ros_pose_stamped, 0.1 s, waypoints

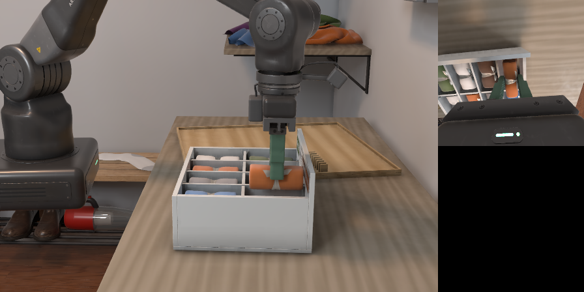R 516 -398 128, 0 0 -100, -13 -99 0, 28. Base. Camera 363 -1267 419, 7 96 -28, 100 -7 0
pose: {position: {x: 0.5157, y: -0.3977, z: 0.1283}, orientation: {x: 0.998, y: -0.067, z: -0.001, w: 0.000}}
gripper: {position: 0.0279}
base: {forward: 0.0000, left: 0.0000, turn_left: 0.000}

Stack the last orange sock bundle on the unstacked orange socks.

pose: {position: {x: 0.5152, y: -0.3980, z: 0.0973}, orientation: {x: 0.998, y: -0.063, z: -0.001, w: 0.001}}
gripper: {position: 0.0149}
base: {forward: 0.0004, left: 0.0006, turn_left: 0.000}
